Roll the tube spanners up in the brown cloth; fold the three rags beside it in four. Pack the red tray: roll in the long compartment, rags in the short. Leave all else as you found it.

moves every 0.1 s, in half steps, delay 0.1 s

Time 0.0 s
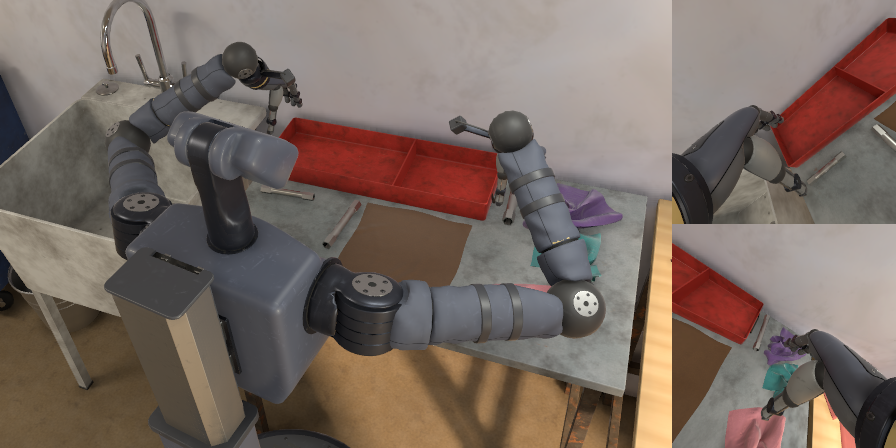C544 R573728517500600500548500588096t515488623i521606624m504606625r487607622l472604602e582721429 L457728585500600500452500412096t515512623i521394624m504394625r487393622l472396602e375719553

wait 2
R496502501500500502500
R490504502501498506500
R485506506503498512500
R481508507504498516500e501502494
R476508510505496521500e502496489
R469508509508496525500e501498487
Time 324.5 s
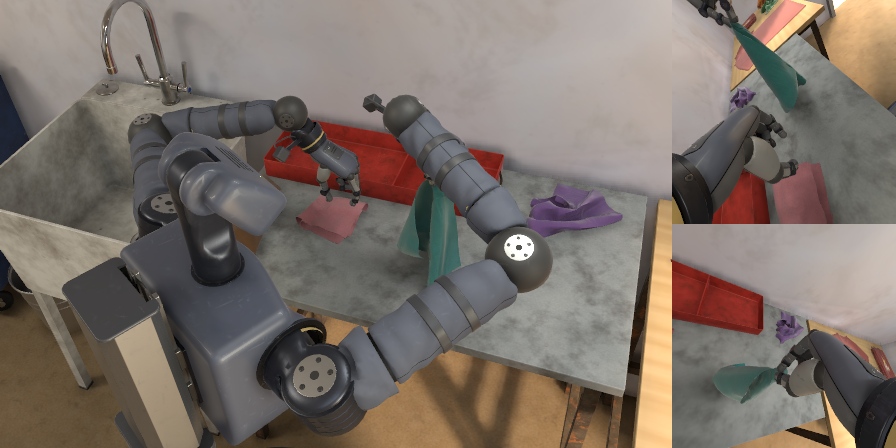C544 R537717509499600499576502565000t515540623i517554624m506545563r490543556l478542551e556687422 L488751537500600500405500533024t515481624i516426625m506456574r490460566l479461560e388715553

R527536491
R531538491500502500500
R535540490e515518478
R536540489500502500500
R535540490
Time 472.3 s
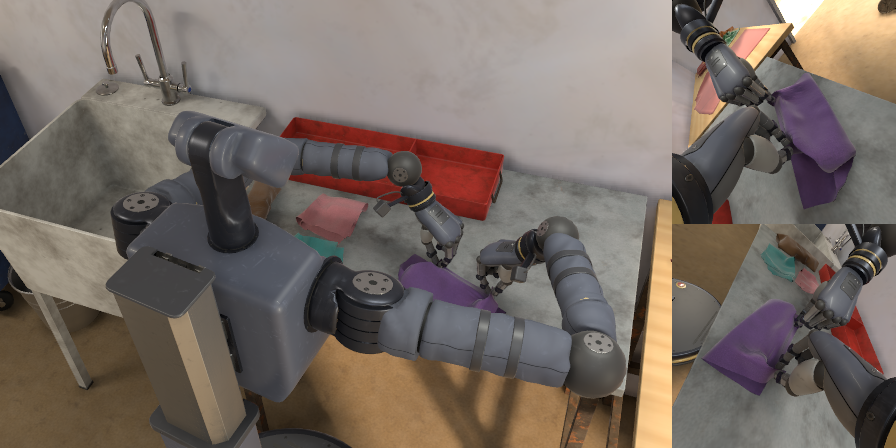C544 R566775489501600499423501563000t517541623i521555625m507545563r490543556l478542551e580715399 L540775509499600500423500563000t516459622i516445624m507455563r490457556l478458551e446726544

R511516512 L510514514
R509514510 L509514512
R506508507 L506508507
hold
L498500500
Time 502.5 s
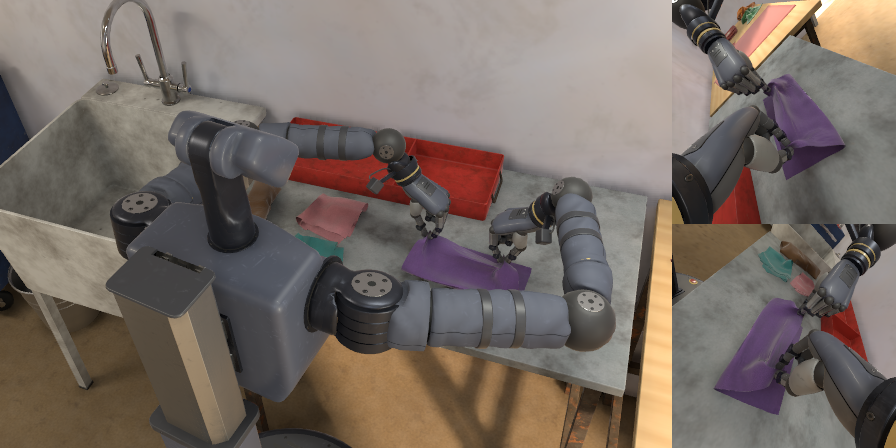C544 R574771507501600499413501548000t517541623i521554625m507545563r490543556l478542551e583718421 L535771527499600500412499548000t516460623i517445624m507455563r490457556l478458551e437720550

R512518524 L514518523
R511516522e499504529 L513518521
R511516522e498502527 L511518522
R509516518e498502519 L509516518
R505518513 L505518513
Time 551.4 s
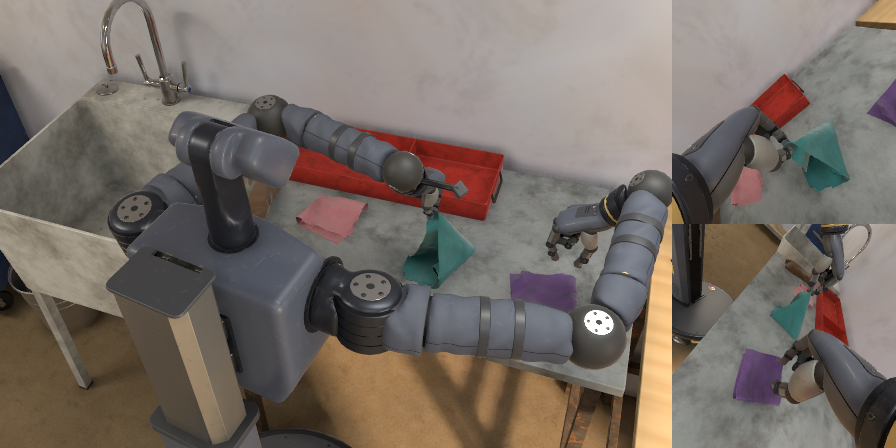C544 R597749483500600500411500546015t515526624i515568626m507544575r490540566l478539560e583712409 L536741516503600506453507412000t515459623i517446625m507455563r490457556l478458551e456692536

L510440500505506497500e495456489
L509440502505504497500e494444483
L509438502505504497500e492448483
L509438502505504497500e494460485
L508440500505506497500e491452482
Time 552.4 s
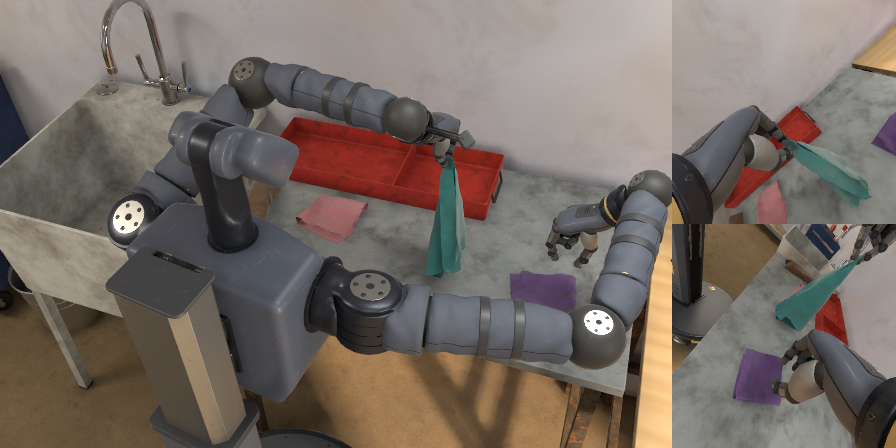C544 R597749483500600500411500546015t515526624i515568626m507544575r490540566l478539560e582712409 L541710517510598515447518417000t515459623i517446625m507455563r490457556l478458551e452671529

L507452502505502497500e490460476
L505456503505502497500e493468479
L504460501505502497500
L505466503503500497500
L502480501501500498500
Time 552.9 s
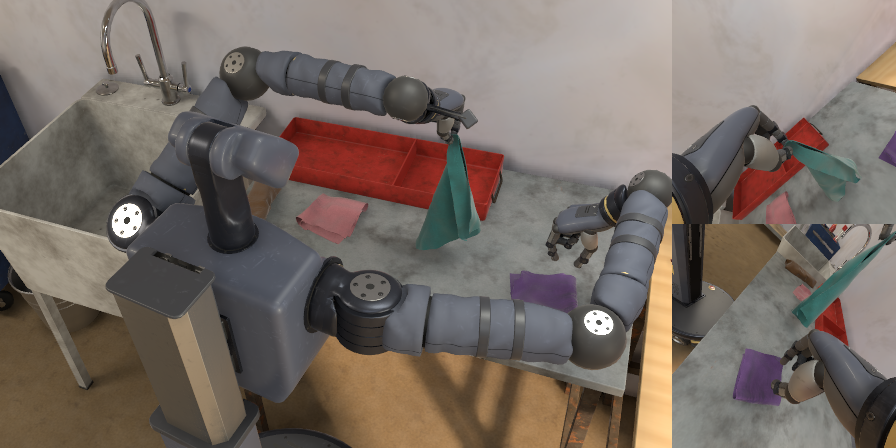C544 R597749483500600500411500546015t515526624i515568626m507544575r490540566l478539560e583712409 L543696518514597521446525419000t515459623i517446625m507455563r490457556l478458551e450662523

hold
hold
hold
hold
hold
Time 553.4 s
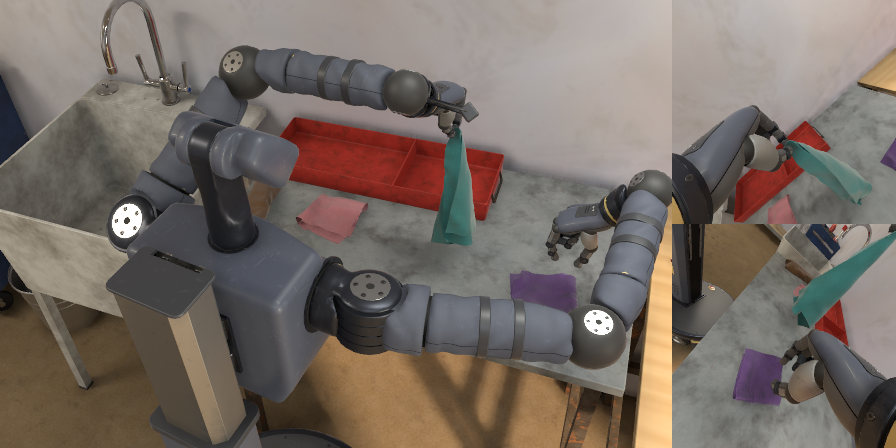C544 R597749483500600500411500546015t515526624i515568626m507544575r490540566l478539560e583712409 L543695518515597521447526420000t515459623i517446625m507455563r490457556l478458551e450662523

hold
hold
hold
hold
hold
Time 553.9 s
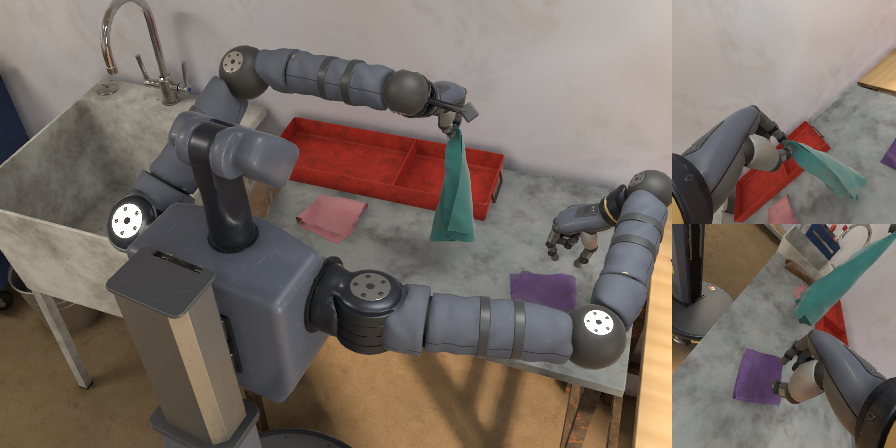C544 R597749483500600500411500546015t515526624i515568626m507544575r490540566l478539560e583712409 L543695518515597521447526419000t515459623i517446625m507455563r490457556l478458551e450662523

hold
hold
hold
hold
hold
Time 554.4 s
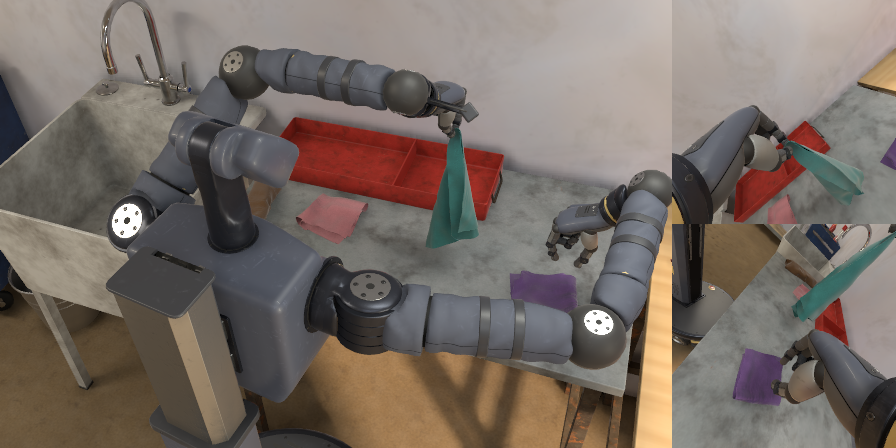C544 R597749483500600500411500546015t515526624i515568626m507544575r490540566l478539560e583712409 L543695518515597521447526419000t515459623i517446625m507455563r490457556l478458551e450662523

hold
hold
hold
hold
hold
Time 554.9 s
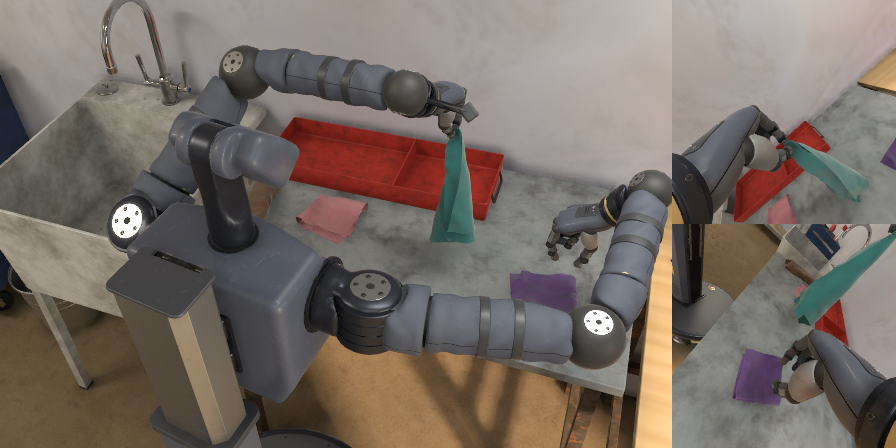C544 R597749483500600500411500546015t515526624i515568626m507544575r490540566l478539560e583712409 L543695518515597521447526419000t515459623i517446625m507455563r490457556l478458551e450662523

hold
hold
hold
hold
hold
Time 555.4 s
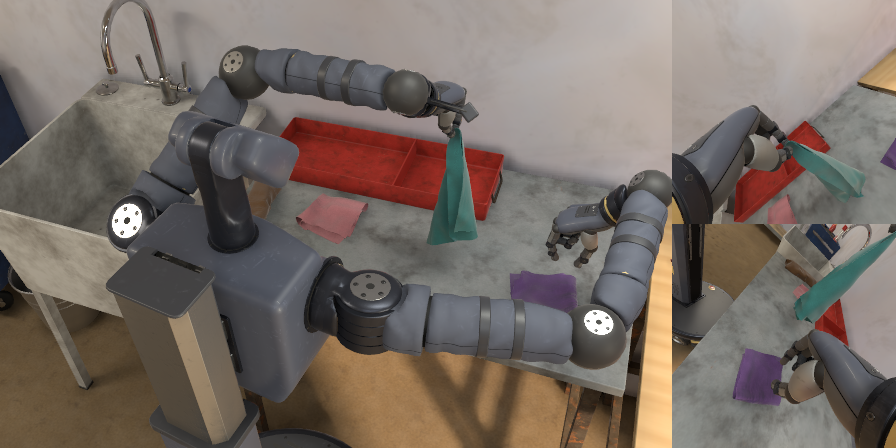C544 R597749483500600500411500546015t515526624i515568626m507544575r490540566l478539560e583712409 L543695518515597521447526419000t515459623i517446625m507455563r490457556l478458551e450662523

hold
hold
hold
hold
hold
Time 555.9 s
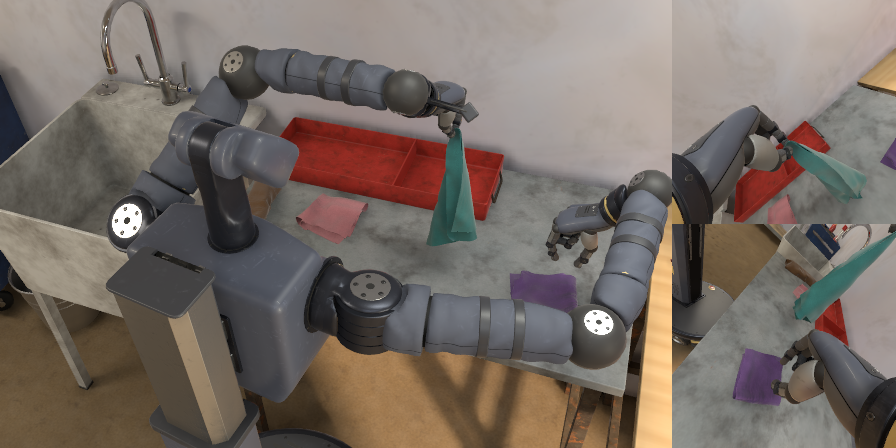C544 R597749483500600500411500546015t515526624i515568626m507544575r490540566l478539560e583712409 L543695518515597521447526419000t515459623i517446625m507455563r490457556l478458551e450662523

hold
hold
hold
hold
hold
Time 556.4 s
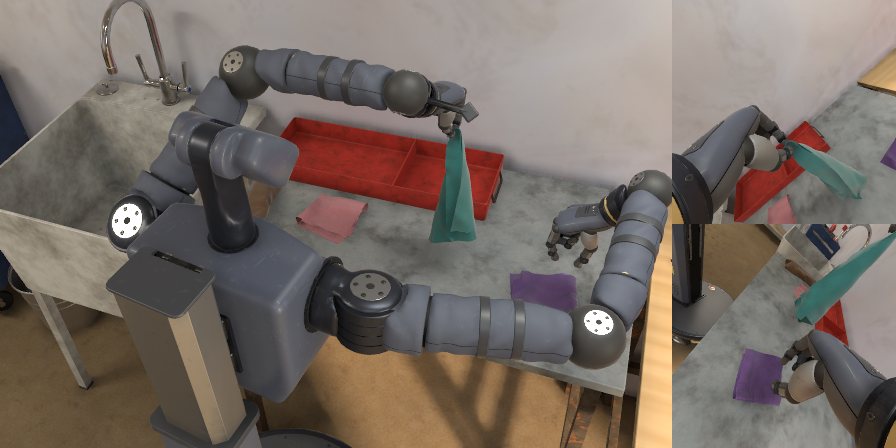C544 R597749483500600500411500546015t515526624i515568626m507544575r490540566l478539560e583712409 L543695518515597521447526419000t515459623i517446625m507455563r490457556l478458551e450662523

hold
hold
hold
hold
hold
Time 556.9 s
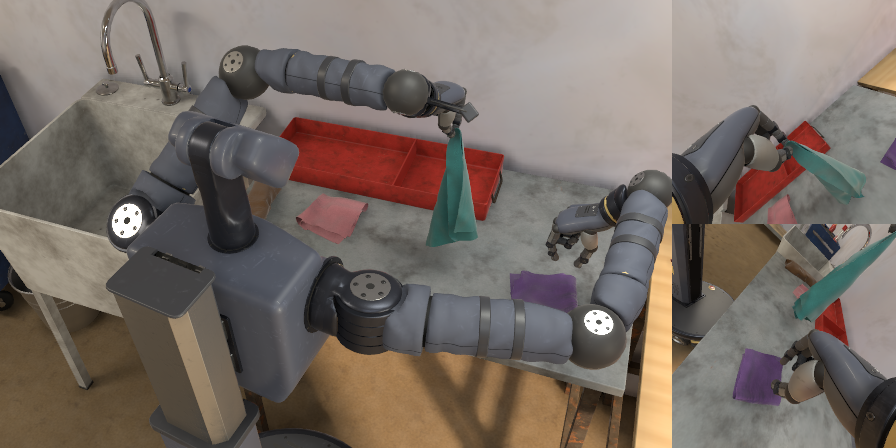C544 R597749483500600500411500546015t515526624i515568626m507544575r490540566l478539560e583712409 L543695518515597521447526419000t515459623i517446625m507455563r490457556l478458551e450662523

hold
hold
hold
hold
hold
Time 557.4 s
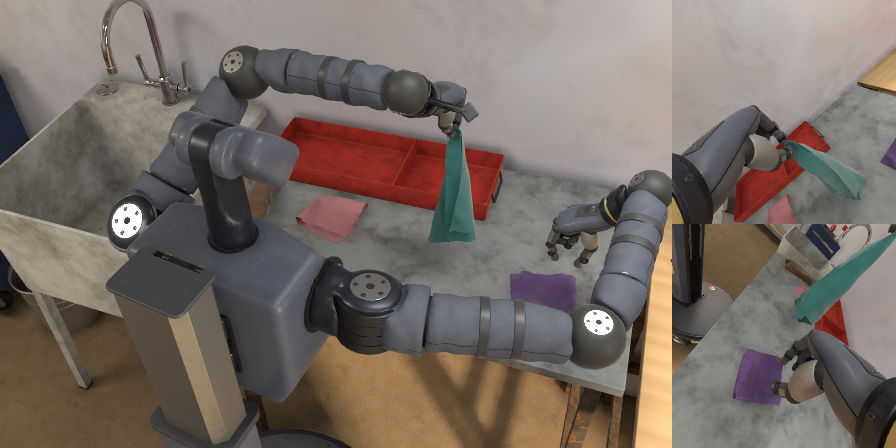C544 R597749483500600500411500546015t515526624i515568626m507544575r490540566l478539560e583712409 L543695518515597521447526419000t515459623i517446625m507455563r490457556l478458551e450662523

hold
hold
hold
hold
hold
